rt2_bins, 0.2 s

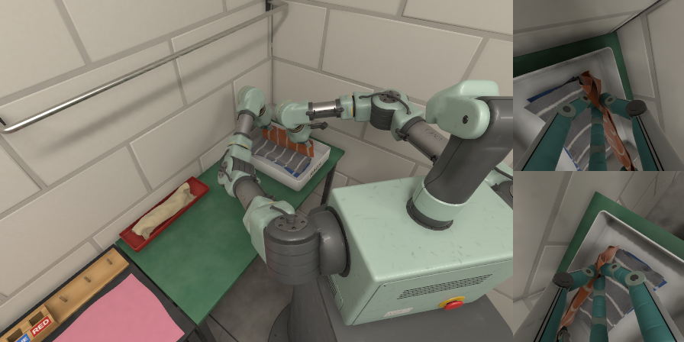R 603 9 934, 38 -40 -83, -57 60 -55, 3, tips 0 -8 148, 10 6 148, -7 6 148. L 730 133 933, 44 -32 -84, 68 -48 55, 1, tips 0 11 148, 5 -5 148, -5 -5 148. Base. Camera -189 309 1625, 69 -9 -72, -16 -99 -3

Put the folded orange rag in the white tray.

0 125 131 124 127 126 128 227 128 128 128 128 128 128 128 128 128 125 132 124 128 128 128 222 128 128 128 128 128 128 128 128 128 128 128 128
